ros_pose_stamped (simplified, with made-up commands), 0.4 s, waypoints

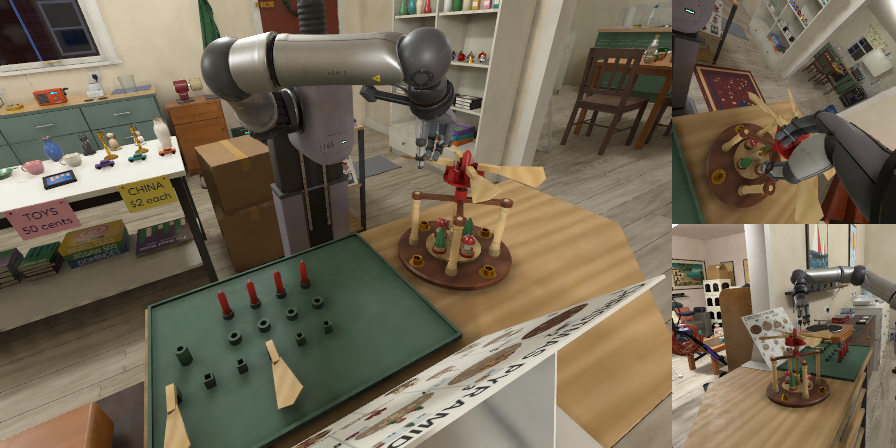R 446 28 260, -7 -2 -100, -41 91 1, 32, tips 13 17 105, 20 62 106, 5 61 105, -9 34 55. Base. Camera 869 -360 485, -76 35 -54, 46 89 -7
pose: {position: {x: 0.4461, y: 0.0283, z: 0.2600}, orientation: {x: 0.212, y: -0.977, z: 0.004, w: 0.035}}
gripper: {position: 0.0318}
thumb: {thumb_x: 0.0131, thumb_y: 0.0170, thumb_z: 0.1047}
index: {index_x: 0.0200, index_y: 0.0615, index_z: 0.1055}
middle: {middle_x: 0.0050, middle_y: 0.0611, middle_z: 0.1052}
ring: {ring_x: -0.0085, ring_y: 0.0336, ring_z: 0.0554}
base: {forward: 0.0000, left: 0.0000, turn_left: 0.000}

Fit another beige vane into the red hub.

pose: {position: {x: 0.4911, y: -0.0902, z: 0.2256}, orientation: {x: 0.101, y: -0.995, z: 0.000, w: 0.028}}
thumb: {thumb_x: 0.0132, thumb_y: 0.0169, thumb_z: 0.1047}
index: {index_x: 0.0200, index_y: 0.0616, index_z: 0.1055}
ring: {ring_x: -0.0086, ring_y: 0.0338, ring_z: 0.0540}
base: {forward: -0.0001, left: 0.0002, turn_left: 0.000}
